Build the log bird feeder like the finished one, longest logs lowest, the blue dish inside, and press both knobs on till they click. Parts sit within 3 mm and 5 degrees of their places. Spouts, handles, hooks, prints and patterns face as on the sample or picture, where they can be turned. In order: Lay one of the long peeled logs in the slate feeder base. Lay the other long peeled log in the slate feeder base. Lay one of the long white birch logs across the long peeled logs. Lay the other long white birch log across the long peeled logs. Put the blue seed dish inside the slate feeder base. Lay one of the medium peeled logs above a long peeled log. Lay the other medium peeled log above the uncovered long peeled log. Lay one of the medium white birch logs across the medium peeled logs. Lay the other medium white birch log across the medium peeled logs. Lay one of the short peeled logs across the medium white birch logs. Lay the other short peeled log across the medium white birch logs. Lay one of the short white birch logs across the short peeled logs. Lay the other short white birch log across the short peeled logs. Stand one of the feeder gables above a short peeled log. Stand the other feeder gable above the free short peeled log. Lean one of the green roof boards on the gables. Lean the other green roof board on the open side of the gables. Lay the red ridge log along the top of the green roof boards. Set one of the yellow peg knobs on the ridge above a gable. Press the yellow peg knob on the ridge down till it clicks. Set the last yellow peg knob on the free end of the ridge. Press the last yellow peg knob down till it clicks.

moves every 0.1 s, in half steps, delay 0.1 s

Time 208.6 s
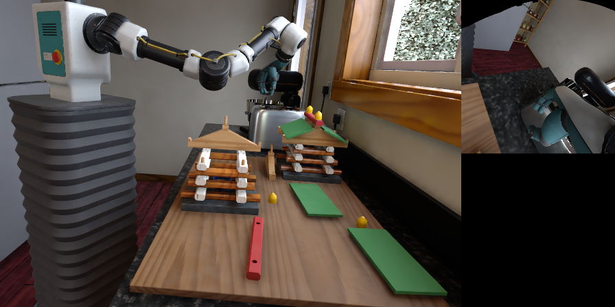C516 R538522551501600503450498586032t515523624i523570626m507571626r490540566l478539559e487505499

hold
R496504488501492497500
R501516475501484493500
R505532457500472487500
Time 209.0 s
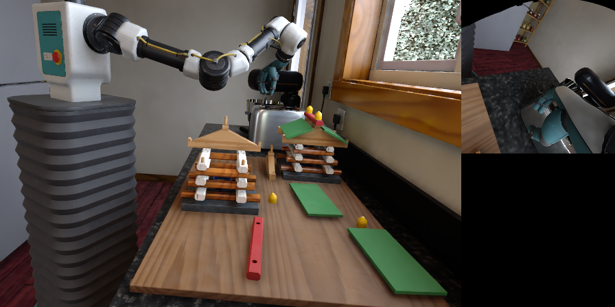C516 R538522550501600503448498586032t515523624i523570626m507571626r490540566l478539559e487505498

R507546443499462480500
R504558424495450478500
R501566410491444478500
R493568398486440480500
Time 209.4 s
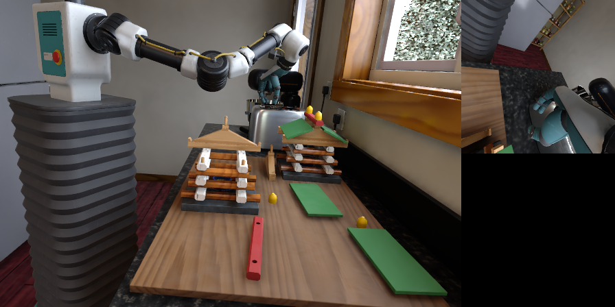C516 R540531540512599504429506570032t515523624i523570626m507571626r490540566l478539559e486505491

R486564393481438485500
R479558394479442490500
R479552405481448494500
R485552422487458496500
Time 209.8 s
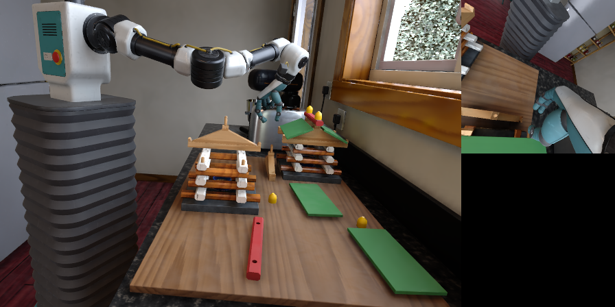C516 R539545519522598500409521535032t515523624i523570626m507571626r490540566l478539559e483501478

R491552442491468496500
R493544461495478496500
R495534473495482496500
R494524480498486496500
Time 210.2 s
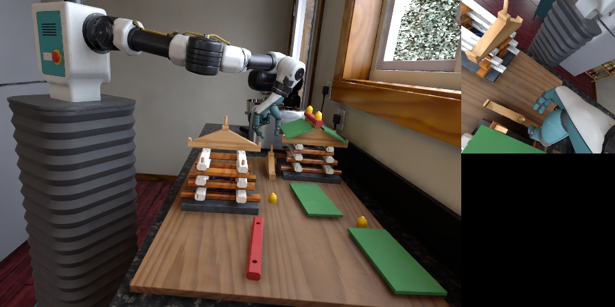C516 R538555506526597499404526511032t515523624i523570626m507571626r490540566l478539559e481493470

R493518486498490496500
hold
hold
hold
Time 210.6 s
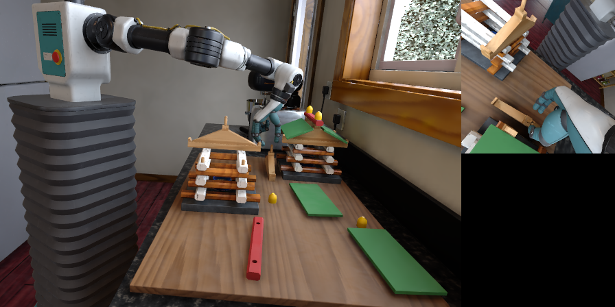C516 R538560503528596499404528503032t515523624i523570626m507571626r490540566l478539559e481489469

hold
hold
R495496498
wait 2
R493496499
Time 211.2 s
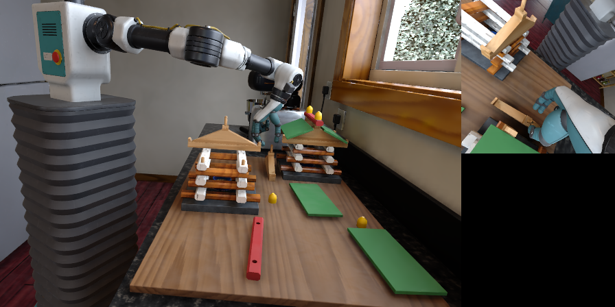C516 R538560503528596499404528503032t515523624i523570626m507571626r490540566l478539559e481488469

hold
hold
R497500499
R500508500
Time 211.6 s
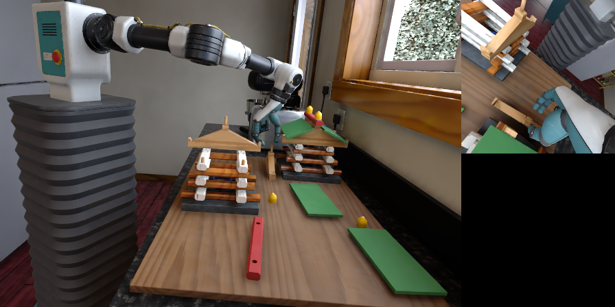C516 R538560503528596499404528503032t515523624i523570626m507571626r490540566l478539559e481487469

R501518502
R503526501
R504534503
R502540504
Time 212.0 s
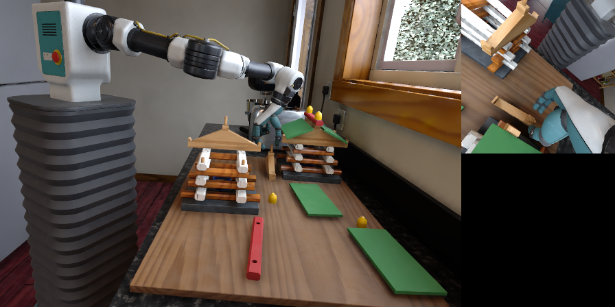C516 R539563503528596499404528503032t515523624i523570626m507571626r490540566l478539559e480498470

R499540503
R498538501
R496532500
R496526500
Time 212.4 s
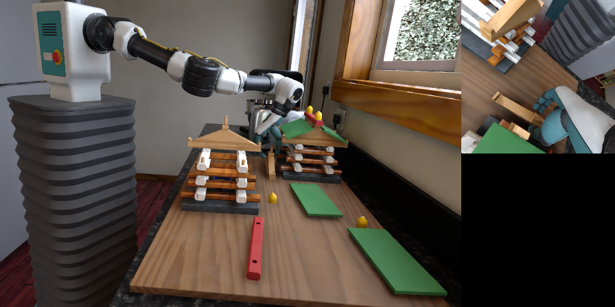C516 R540572504528596499404528503032t515523624i523570626m507571626r490540566l478539559e479509475

R496512500
R496502502500500500500
hold
R496496500
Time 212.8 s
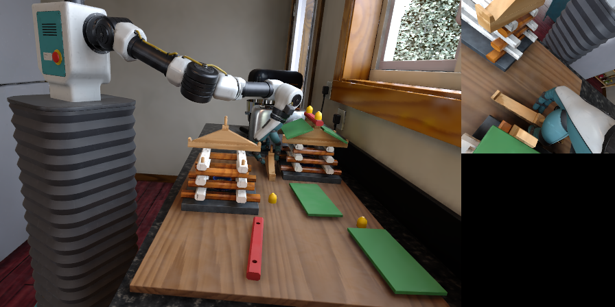C516 R540576504528596499404528503032t515523624i523570626m507571626r490540566l478539559e478513476

hold
hold
Rt500505500i500494500m499494500
hold
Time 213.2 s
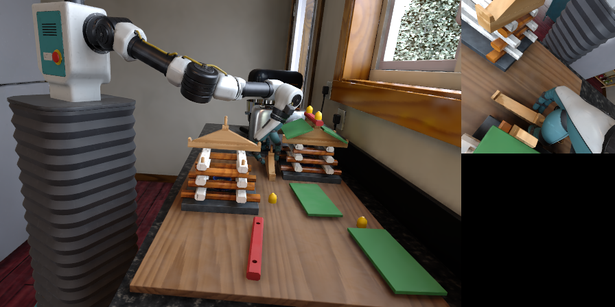C516 R540576504528596499404528503032t515523624i523570626m507571626r490540566l478539559e478513476

Ri500494500m500494500
Rt500504500i500494500m500494500
Rt500504500i500494500m500494500
Rt500499500i500494500m500494500
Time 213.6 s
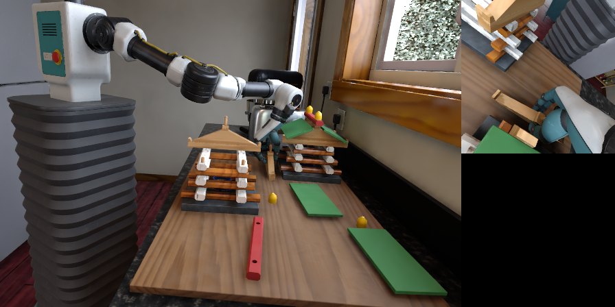C516 R540576504528596499404528503021t515528624i524563626m506564626r490540566l478539559e478513476

Rt500505499i500497499m500497499
Rt501515496i499495498m500495497r500500498l501501498
Rt502524492i498492496m499492495r500500497
Rt503524492i498490496m499490495l501501497
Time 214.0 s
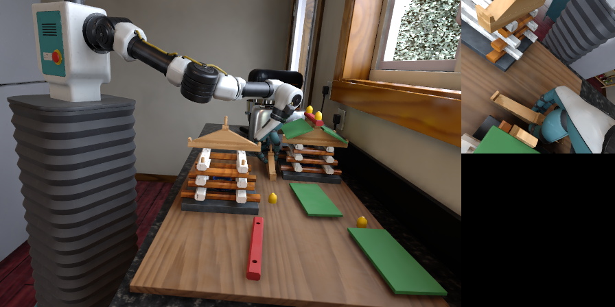C516 R540576504528596499404528503018t515528625i524560626m506561626r490540566l479539559e478513476

R496488502t503523492i498488496m499488495r500500497
R497476499r500500497l500500498
R496458502l500500498
R494444505500502500500r500500497l500500498
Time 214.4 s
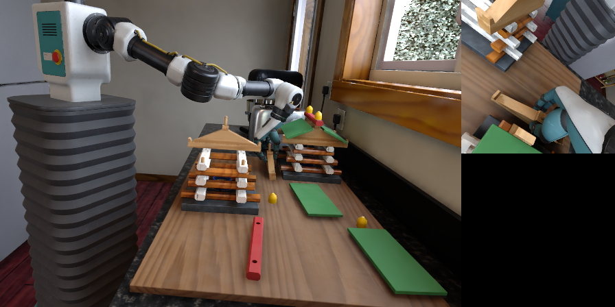C516 R540574504528596499404528503015t515531624i523561626m506561626r490540562l479540556e478511476

R489428517501506502500
R481416532503512501500m500488494r500501497l500501498
R475410557507520501500
R471414580509526500500
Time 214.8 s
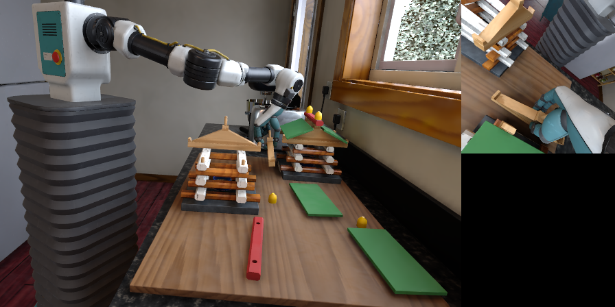C516 R539562507527596499404527507015t515531624i523561626m506561626r490541559l479540553e480501472

R467418593510528502500t502522493r499501498l500501498
R465418594508530503500
R460412590508530503500
R457408583508530503500r500502499
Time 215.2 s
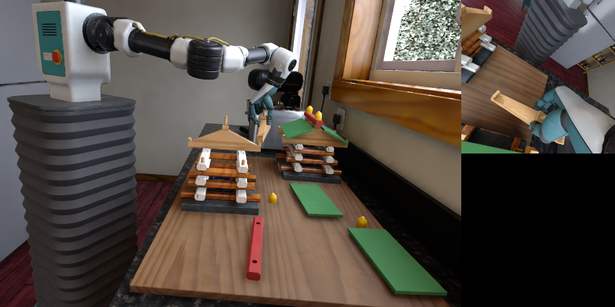C516 R533546524526596499407526526015t515531624i523561626m507561626r490542557l478541551e482497473

R453402576508528503500
R450400568509528504500
R446400561506528504500
R444400553505528504500
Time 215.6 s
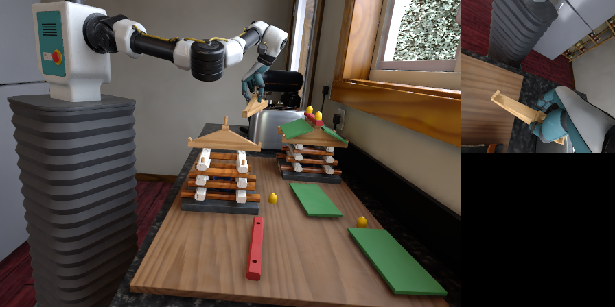C516 R524527539524597499414522545015t515531624i523561626m507561626r490543556l478542551e484497477

R449412553506526504500
R458436558508524503500
R469466554508520503500
R477490539504514503500
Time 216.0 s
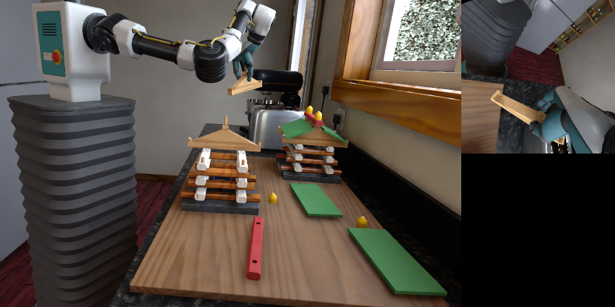C516 R515510550522597499423518561015t515531624i523561626m507561626r490543556l478542551e485498483

R485502519500508500500
R492502506
hold
hold
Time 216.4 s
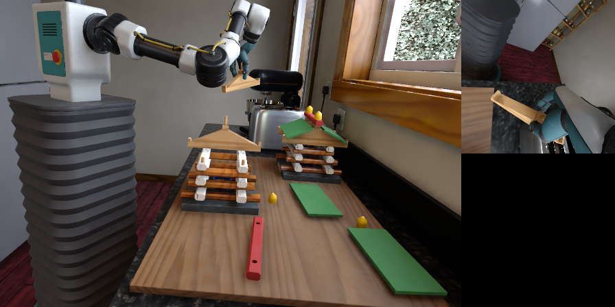C516 R512510555522598498427517566015t515531624i523561626m507561626r490543556l478542551e486501487

hold
hold
R499498503
hold
hold
